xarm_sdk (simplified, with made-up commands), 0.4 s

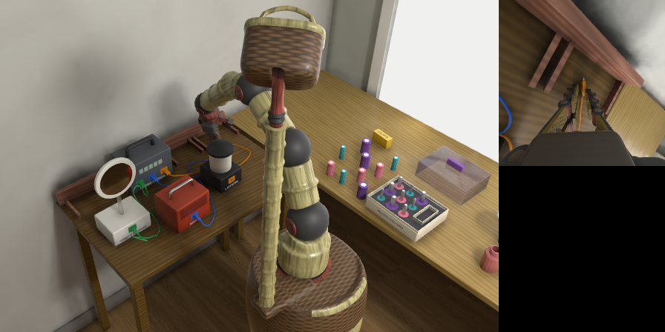R 762 -147 808, 29 -33 -90, 59 -68 44, 14. Base. Camera -783 827 2221, 61 -45 -65, -58 -81 2
arm.set_servo_cartesian([761.9, -147.5, 808.0, 154.1, 0.0, 40.7])
arm.set_gripper_position(88)
base.move(0.0, 0.0, 0.0)

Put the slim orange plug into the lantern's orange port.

arm.set_servo_cartesian([763.6, -147.4, 804.8, 154.1, 0.0, 40.7])
